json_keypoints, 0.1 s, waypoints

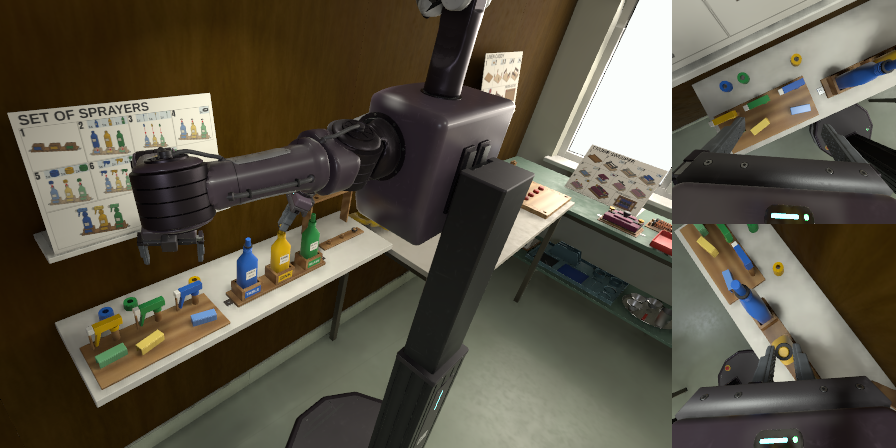R 434 51 1014, 21 36 -91, 86 -51 -1, 24. L 423 397 1051, 23 -13 -96, -50 -87 0, 110. Base. Camera -351 731 1691, 55 -65 -53, -70 -70 13
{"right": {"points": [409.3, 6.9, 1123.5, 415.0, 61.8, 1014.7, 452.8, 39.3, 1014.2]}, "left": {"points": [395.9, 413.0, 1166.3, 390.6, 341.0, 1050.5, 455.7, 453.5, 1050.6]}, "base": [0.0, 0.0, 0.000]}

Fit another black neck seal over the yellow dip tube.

{"right": {"points": [419.4, 24.7, 1125.5, 418.2, 60.5, 1009.5, 450.0, 41.4, 1009.2]}, "left": {"points": [396.0, 412.7, 1166.3, 390.5, 340.6, 1050.5, 455.1, 453.4, 1050.2]}, "base": [0.3, 0.0, 0.000]}
